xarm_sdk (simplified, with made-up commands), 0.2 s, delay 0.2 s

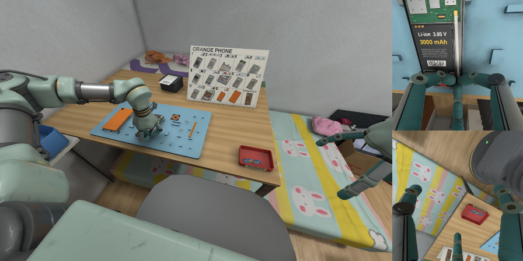R 334 -308 198, 0 0 -100, 0 100 0, 142, tips 0 -82 147, 71 41 147, -71 41 147. L 415 329 23, 0 9 -100, 50 -86 -8, 8, tips 0 12 132, 11 -7 133, -10 -5 132. Base. Camera 100 20 499, 64 17 -75, 26 -97 0
right.set_servo_cartesian([334.0, -307.7, 197.5, 180.0, -0.2, 179.9])
right.set_gripper_position(850)
right.move_thumb(0.0, -81.8, 146.7)
right.move_index(70.7, 40.8, 146.7)
right.move_middle(-70.7, 40.8, 146.7)
left.set_servo_cartesian([415.3, 329.1, 23.4, -175.4, -2.5, 29.7])
left.set_gripper_position(47)
left.move_thumb(0.0, 11.7, 131.9)
left.move_index(10.9, -6.6, 132.8)
left.move_middle(-10.1, -5.4, 132.2)
base.move(0.0, 0.0, 0.0)

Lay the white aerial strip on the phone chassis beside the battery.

right.set_servo_cartesian([334.1, -307.8, 197.5, 180.0, -0.2, 179.9])
left.set_servo_cartesian([415.1, 329.0, 24.1, -175.4, -2.5, 29.7])
left.set_gripper_position(96)
left.move_thumb(0.0, 16.1, 133.0)
left.move_index(11.7, -6.9, 132.9)
left.move_middle(-14.7, -8.8, 132.9)
